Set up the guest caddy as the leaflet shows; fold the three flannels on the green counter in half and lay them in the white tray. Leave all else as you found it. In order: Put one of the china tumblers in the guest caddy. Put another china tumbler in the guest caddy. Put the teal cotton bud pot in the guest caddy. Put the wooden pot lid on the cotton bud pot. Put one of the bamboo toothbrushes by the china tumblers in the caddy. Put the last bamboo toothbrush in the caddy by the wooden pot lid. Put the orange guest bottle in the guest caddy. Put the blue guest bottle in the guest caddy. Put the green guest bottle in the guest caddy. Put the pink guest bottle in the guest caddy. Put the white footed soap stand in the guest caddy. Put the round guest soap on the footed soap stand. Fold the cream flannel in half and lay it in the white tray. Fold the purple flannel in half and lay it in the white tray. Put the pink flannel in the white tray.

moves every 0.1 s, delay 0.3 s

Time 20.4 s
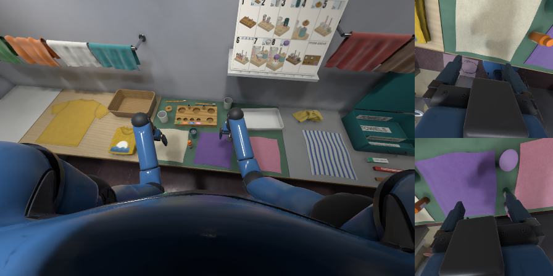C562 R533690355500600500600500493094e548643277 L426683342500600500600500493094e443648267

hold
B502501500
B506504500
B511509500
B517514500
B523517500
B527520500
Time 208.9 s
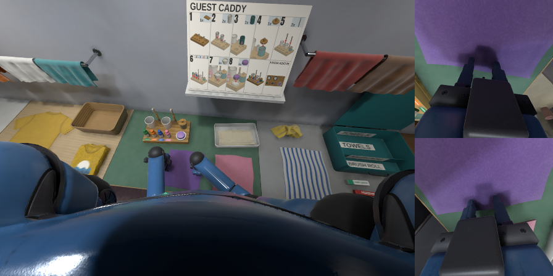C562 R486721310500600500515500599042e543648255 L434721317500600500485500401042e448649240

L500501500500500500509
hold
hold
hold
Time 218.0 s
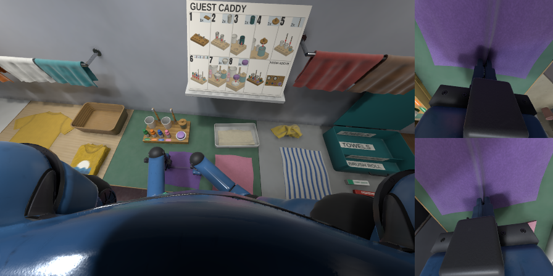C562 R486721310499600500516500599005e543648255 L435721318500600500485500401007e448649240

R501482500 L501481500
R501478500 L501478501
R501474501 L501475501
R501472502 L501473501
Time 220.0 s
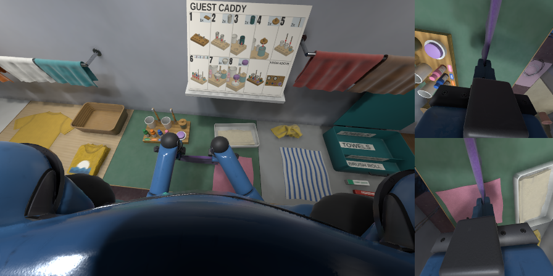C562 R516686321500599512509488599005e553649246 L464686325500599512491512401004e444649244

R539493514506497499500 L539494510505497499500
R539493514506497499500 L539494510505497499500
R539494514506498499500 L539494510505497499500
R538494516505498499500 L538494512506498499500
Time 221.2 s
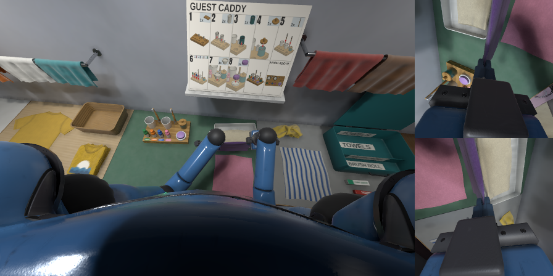C562 R562680343499594534499466594005e554649247 L510680342499594535500535406004e458648265

R516500528506500500500 L515501528506500500500
R512501525505500500500 L511501525506500500500
R509502522504500500500 L508502523505500500500
R506502520503500500500 L505503521503500499500
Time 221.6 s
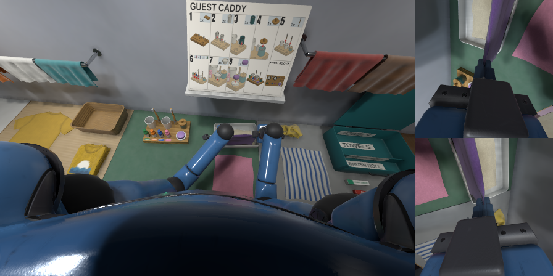C562 R571680355499590543499457590005e556649255 L519680354499591542500543409004e466645273

R504503520503501500500 L503503520503500499500
R502504520 L502504520503500500500
R501504520502500499500 L501505521
R500505520502500499500 L500505521502500500500
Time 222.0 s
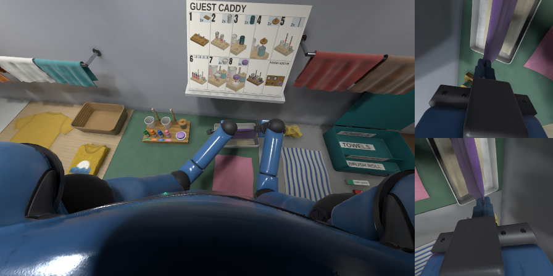C562 R576681367499588548499452588005e558647263 L523681366499587548501548413004e471642279

R500505521502500500500 L499505521
R500505521502500500500 L499505521502500500500
R500505520502500500500 L500505520502500500500
R500504519502500500500 L500504519502500500500
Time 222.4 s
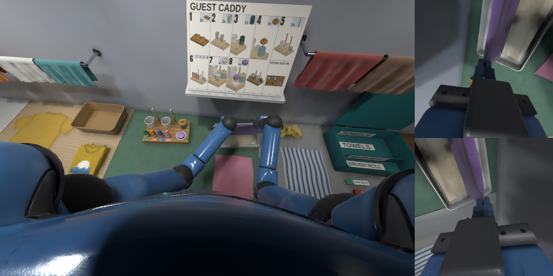C562 R576683375500587550500450587005e559646268 L524683374499586551501551414004e473640283

R500504518502500500500 L499504518502500500500
R499503515502500500500 L499503515
R499502512 L499502512502500500500
R500502508 L500501509
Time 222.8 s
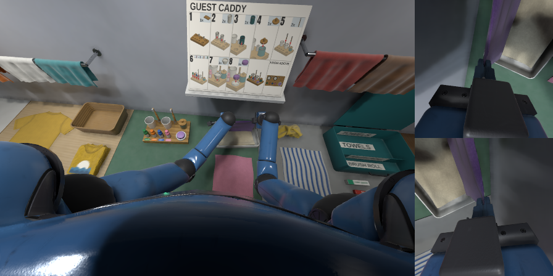C562 R576686384499585552500448585005e560644275 L524686383499585553501553415004e475636289

R500501505501500500500 L500501505
R500500502
hold
hold
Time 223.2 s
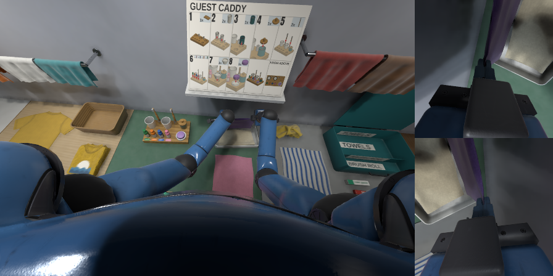C562 R576687390499584554500446584005e561642280 L524687389499584554501554416004e477634293

hold
hold
R500501499 L500502499
R500503498 L500504498500500500500
R500505496499500500500 L500505496499500500500
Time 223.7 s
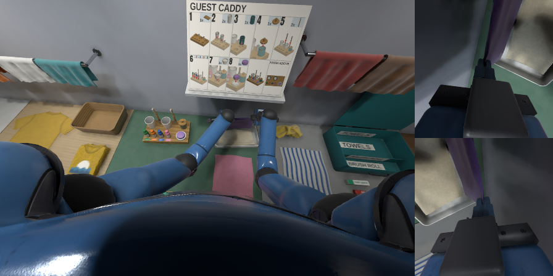C562 R576687390499584554500446584005e561642280 L524687390499584554501554416004e477634293

R500505494498500500500 L500505494498500500500
R500504491498500500500 L499504491498500500500
R500502488498500500500 L499502488498500500500
R500503487498500499500 L500502487498500500500
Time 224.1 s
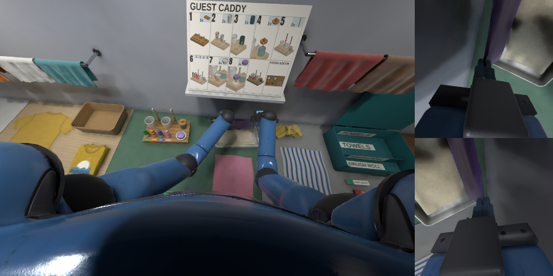C562 R576689389499585553500447585005e561642280 L524689388499585553501553415004e477634293

R500505486498500499500 L500505486498500500500
R500507486497500500500 L500507486498500500500
R501509487 L500510487498500500500
R501511487498500500500 L500512487497500500500
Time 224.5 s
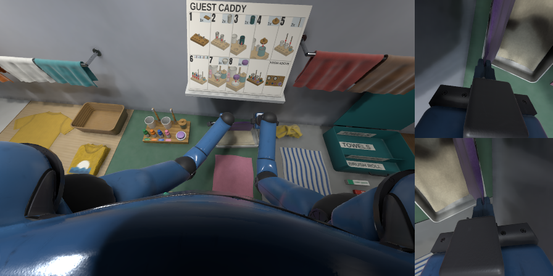C562 R576691384500587550499450587005e560643277 L524691383499587550501550413004e476635291

R500512487497500500500 L500511487497500500500
R500512487497500500500 L500511487497500500500
R500512486497500500500 L500513486497500500500
R500512486496500500500 L500513486496500500500
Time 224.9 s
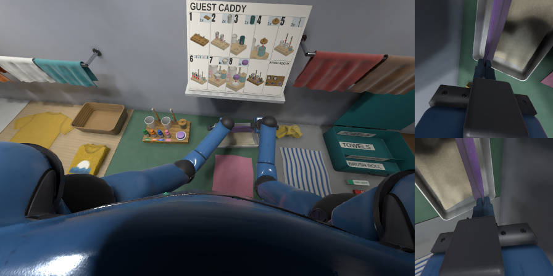C562 R576695378499588547499453588005e560645273 L524695377500588547501547412004e474637288

R500512487496500500500 L500512487496500500500
R500513487496500500500 L500512487496500500500
R501512487496500500500 L500512487496500500500
R501511488496500500500 L500511488496500500500
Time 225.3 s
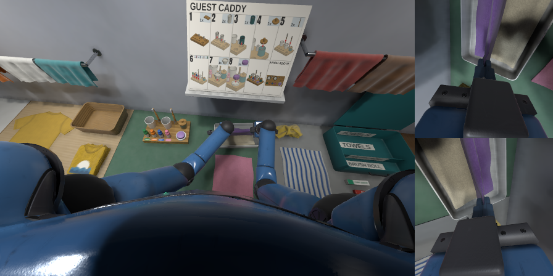C562 R576701372499591542499458591005e559646270 L524701371500591542501542409004e474639285

R500510488496500500500 L500510488496500500500
R500510488496500499500 L499510488496500500500
R500509488495500499500 L499510488495500500500
R500508489496500500500 L500509490495500500500
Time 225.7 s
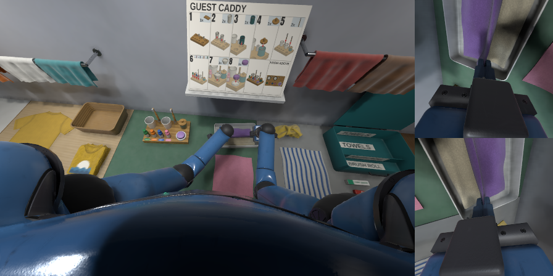C562 R576706367499593537500463593005e559646267 L524706366499593537501537407004e473639284

R500507491497500500500 L500507492497500500500
R500506493497500500500 L500504493498500500500
R500503496 L500503495498500500500
R500501498499500500500
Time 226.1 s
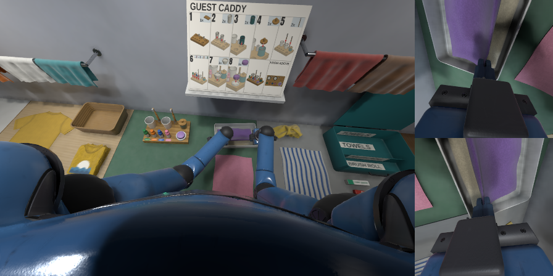C562 R576711361500595531499469595004e559647266 L524711361499595531501531405004e473640283

hold
hold
R500499500500500500512 L500500500500500500512
hold
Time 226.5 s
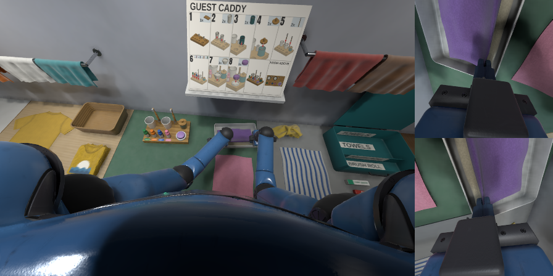C562 R576712360499596529499471596004e559647266 L524712359500596529501529404004e473640283

hold
R500500500
hold
hold
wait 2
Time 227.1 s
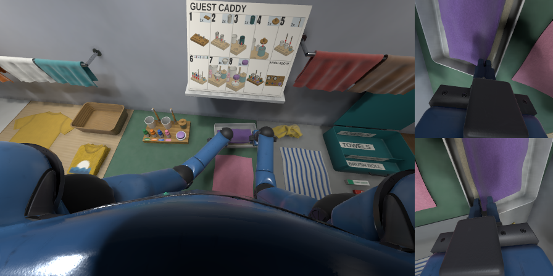C562 R576712360499596529499471596016e559647266 L524712360500596530501530404004e473640283

hold
hold
hold
hold
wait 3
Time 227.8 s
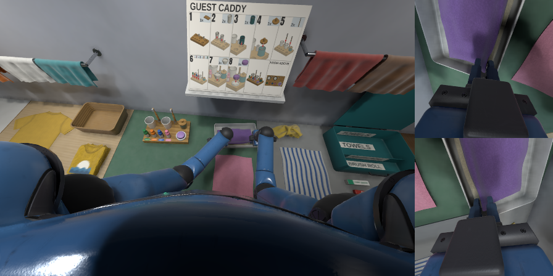C562 R576712360499596529499471596016e559647266 L524712359500596529501529404016e473640283

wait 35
L500499499
R500498500 L500498499
R500495499 L500496499499500500500
R500492499499500500500 L500492499
R500490499498500500503 L500489499498500500503
R500488498498500500500 L499489497
R499488495497500500510 L499488496498500500510
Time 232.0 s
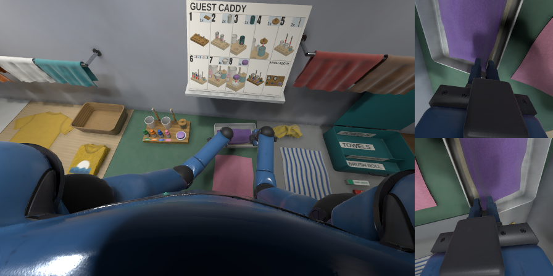C562 R576710360499596529499471596016e559647265 L524710359500596528501528404016e473640283

R499490491497500500500 L499490492497500500500
R498490488497500500508 L498491488496500500508
R498491485496500500500 L498491485496500500500
R498492484496500500505 L498491484496499500505
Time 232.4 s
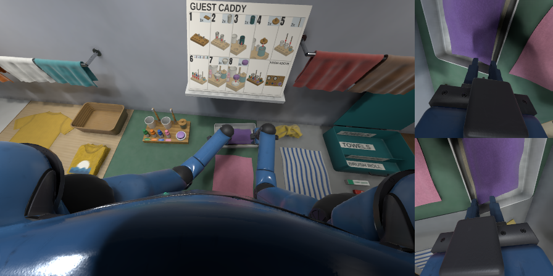C562 R576705358500597525499475597026e558647265 L524705357500597525501525403026e472641282

R498493486496500500500 L498493486497499500500
R499494489497500500500 L499494489497500500500
R499496492498500500500 L500496492
R500498495 L500498495
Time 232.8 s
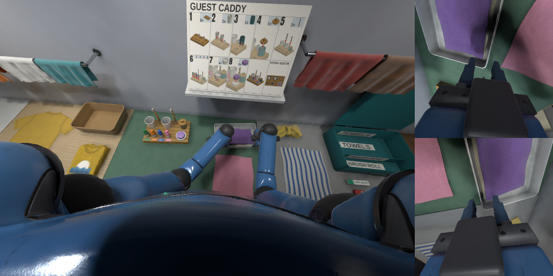C562 R575701351500598519499481598040e558648262 L523701351500598520501520402039e470642279

R500499498
L499499499499500500503
hold
hold
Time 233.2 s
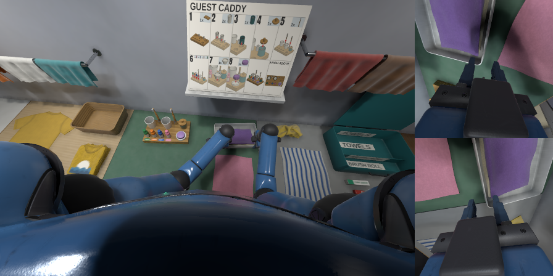C562 R575700349500598517499483598040e558648261 L523700348500598518501518402039e469643278

hold
hold
hold
R499500497 L500500498
